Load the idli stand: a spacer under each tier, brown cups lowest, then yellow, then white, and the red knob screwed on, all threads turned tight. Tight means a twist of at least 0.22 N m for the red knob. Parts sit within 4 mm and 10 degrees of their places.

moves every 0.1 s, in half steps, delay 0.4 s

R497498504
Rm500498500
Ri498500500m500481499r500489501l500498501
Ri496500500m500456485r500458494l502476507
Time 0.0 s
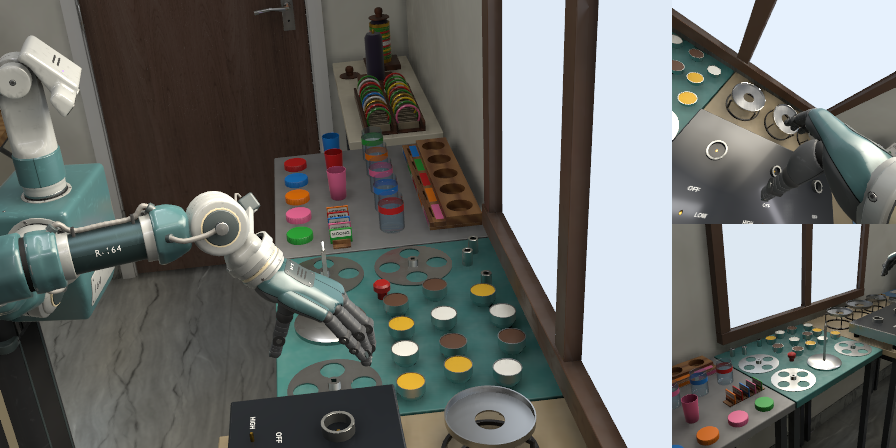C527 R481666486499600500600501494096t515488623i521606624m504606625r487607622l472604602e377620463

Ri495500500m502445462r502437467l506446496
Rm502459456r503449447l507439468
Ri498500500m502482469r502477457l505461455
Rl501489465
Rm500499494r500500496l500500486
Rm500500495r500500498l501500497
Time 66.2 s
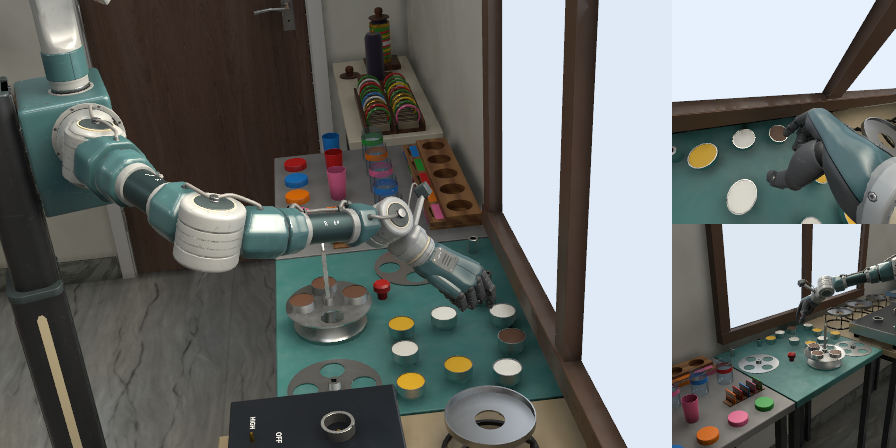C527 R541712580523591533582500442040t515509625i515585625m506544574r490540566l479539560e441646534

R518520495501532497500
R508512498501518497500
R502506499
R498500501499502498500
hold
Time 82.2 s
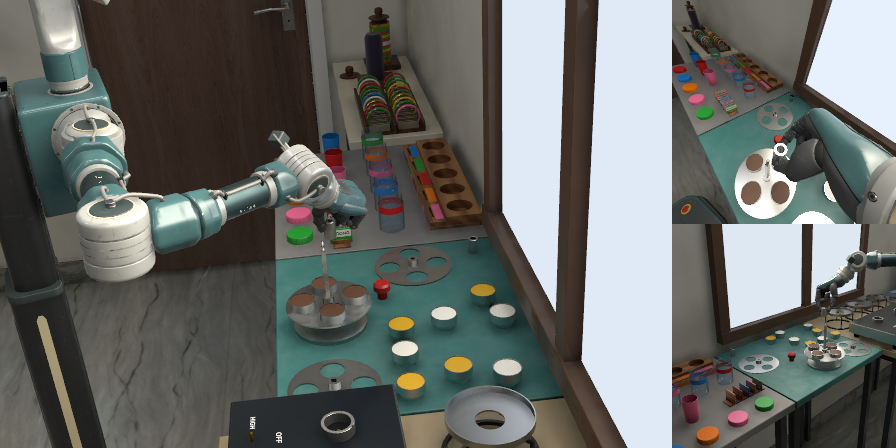C527 R481682602473588539582500557007t516531624i516561625m507545563r490543556l478541551e412636516

R496522505
R497522504
R498520501
R496522502
R496524502
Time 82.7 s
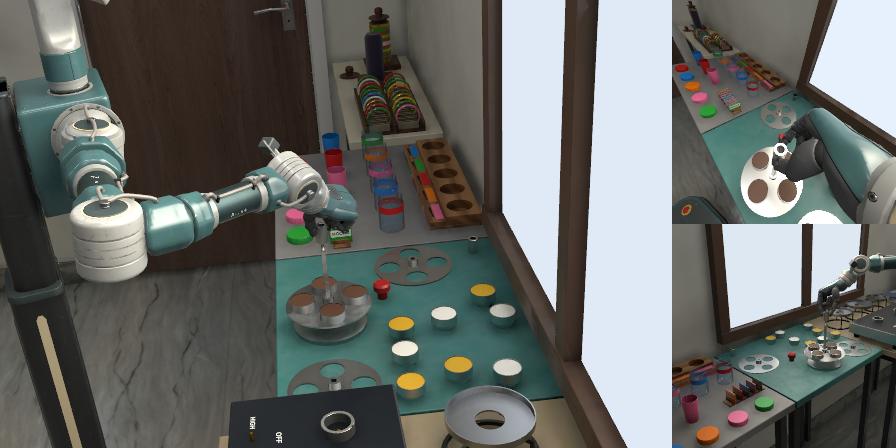C527 R477685604474588539582499557007t516531624i516561625m507545563r490543556l478541551e410636516

R496534502
R498546501
R498560501
R498568501
R496570502
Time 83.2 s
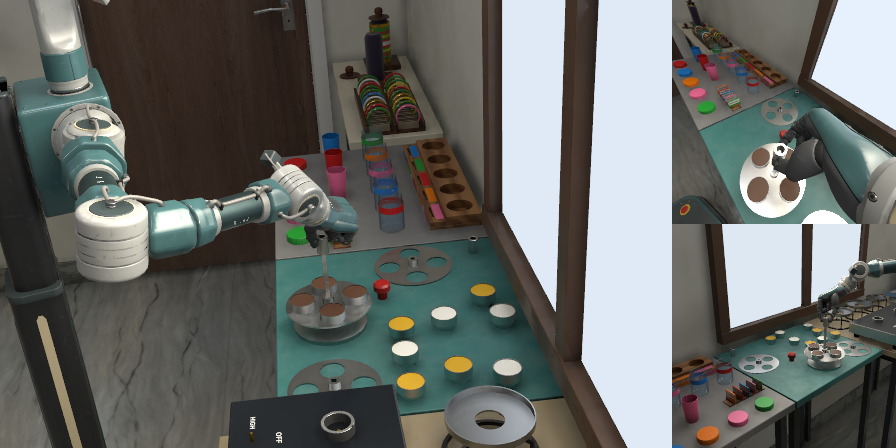C527 R477691605474588539582499557007t516531624i516561625m507545563r490543556l478541551e411636516

R496568502
R496552502
R496536502t500509498i501491498
R498516501t500503499i500497499
Rt500499500i500501500
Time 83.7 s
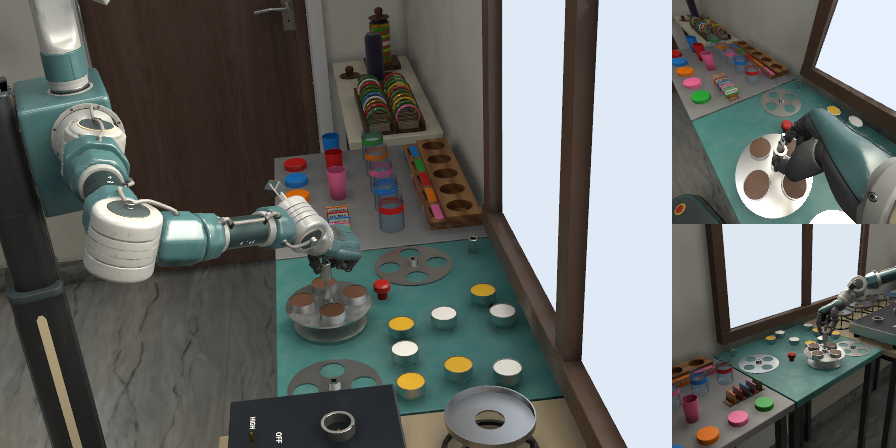C527 R477706605474588539582499557007t516531624i516561625m507545563r490543556l478541551e415637517

Rt500499500
Rt500498500i500502500
Rt500498500i500502500
Rt500494500i500506500m500500502r500499501l500499501
Ri500506500m500501504r500499502l501498503
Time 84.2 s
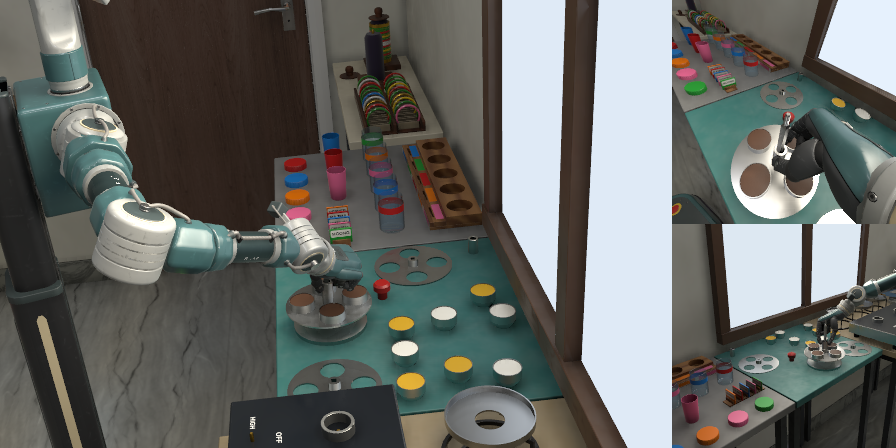C527 R477714604474588539582499557009t516530624i515562625m507545563r490543556l478541551e417639518

Rt499496500i499505500m500500506r500498506l501498505
Rm499500506r500499504
Rm499499505r500497504
Ri500501500r500498503l500500502
Rm500500502r500499503
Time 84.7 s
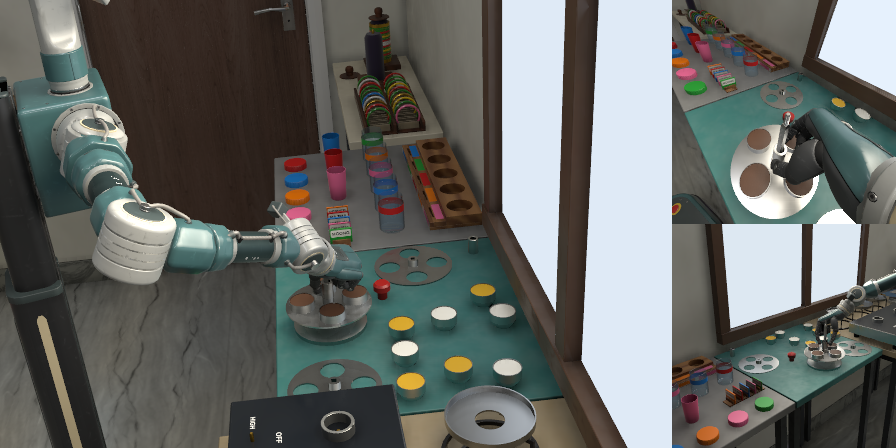C527 R477714604474588539582499557017t516524624i516568625m507545565r490542557l478540552e417639518

Rm500500502l500500502
Rr500500502
Rr500501502l501500502
Rm500500501
hold
